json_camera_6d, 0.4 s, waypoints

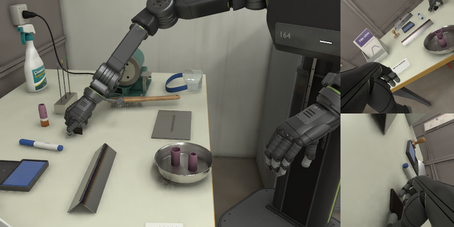R -301 57 993, -41 74 53, -40 38 -83, 23, tips 13 15 90, 13 64 91, 5 37 63, -8 34 55, -18 33 50. L 215 89 559, -1 90 43, 99 -5 13, 49, tips 13 -8 105, 18 -70 105, 3 -70 105, -10 -71 102, -23 -73 92. Camera 479, 1 -90 -43
{"right": {"position": [-0.301, 0.057, 0.993], "rotation": [0.821, 0.552, -0.142, -0.400, 0.380, -0.834], "gripper": 0.023, "thumb": [0.013, 0.015, 0.090], "index": [0.013, 0.064, 0.091], "middle": [0.005, 0.037, 0.063], "ring": [-0.008, 0.034, 0.055], "little": [-0.018, 0.033, 0.050]}, "left": {"position": [0.215, 0.089, 0.559], "rotation": [-0.144, -0.424, 0.894, 0.990, -0.053, 0.134], "gripper": 0.049, "thumb": [0.013, -0.008, 0.105], "index": [0.018, -0.070, 0.105], "middle": [0.003, -0.070, 0.105], "ring": [-0.010, -0.071, 0.102], "little": [-0.023, -0.073, 0.092]}}

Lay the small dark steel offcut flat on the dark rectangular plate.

{"right": {"position": [-0.301, 0.062, 0.997], "rotation": [0.819, 0.555, -0.147, -0.408, 0.383, -0.829], "gripper": 0.015, "thumb": [0.014, 0.019, 0.091], "index": [0.014, 0.059, 0.091], "middle": [0.005, 0.037, 0.063], "ring": [-0.008, 0.034, 0.056], "little": [-0.018, 0.033, 0.050]}, "left": {"position": [0.214, 0.089, 0.559], "rotation": [-0.145, -0.421, 0.896, 0.989, -0.058, 0.133], "gripper": 0.049, "thumb": [0.013, -0.008, 0.105], "index": [0.018, -0.071, 0.105], "middle": [0.003, -0.070, 0.105], "ring": [-0.010, -0.071, 0.102], "little": [-0.023, -0.073, 0.092]}}
